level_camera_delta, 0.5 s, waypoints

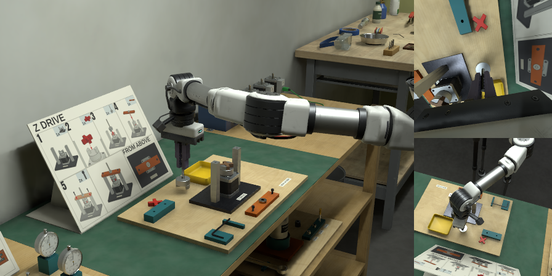R -66 659 1560, 0 100 1, -86 -1 51, 7. Base. Camera 761, 0 35 94, 100 0 0

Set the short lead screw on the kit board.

R501514499500499500493 B500500500
